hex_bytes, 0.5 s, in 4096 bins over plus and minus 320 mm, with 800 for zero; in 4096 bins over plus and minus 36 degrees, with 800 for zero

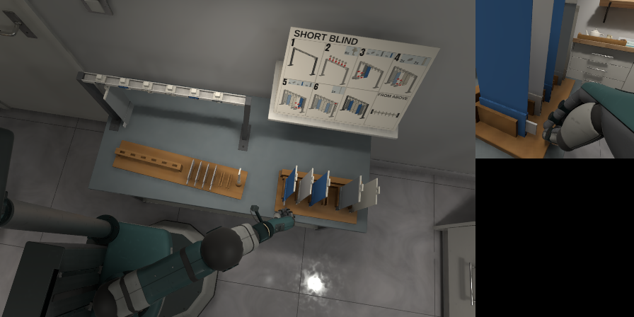R 199 1276 146, 18 82 54, 98 -12 -14, 0, tips 15 41 124, 21 52 125, 4 51 125. Base. Camera 1316, 1 96 27, 100 -1 0

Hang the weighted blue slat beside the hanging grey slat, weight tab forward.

8EC8236D473097A892EC87FE7CF8078018348058008357FF800800800
